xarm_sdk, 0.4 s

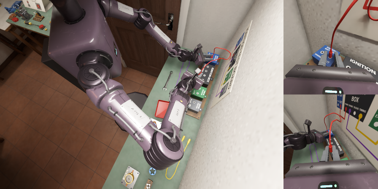R 554 -133 1050, 72 50 -49, 57 -82 0, 10. L 724 23 940, 93 -12 -36, -13 -99 0, 23. Base. Camera 237 -478 1759, -6 40 -91, 96 -22 -16
right.set_servo_cartesian([554.5, -132.9, 1049.9, -179.6, -60.8, 34.1])
right.set_gripper_position(79)
left.set_servo_cartesian([724.0, 23.0, 939.8, -179.6, -69.0, -7.9])
left.set_gripper_position(179)
base.move(0.0, 0.0, 0.0)

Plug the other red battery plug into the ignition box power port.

right.set_servo_cartesian([554.3, -133.1, 1049.9, -179.7, -60.8, 34.2])
right.set_gripper_position(0)
left.set_servo_cartesian([676.1, 44.2, 961.4, -180.0, -67.3, -7.5])
base.move(0.1, 0.0, 0.0)
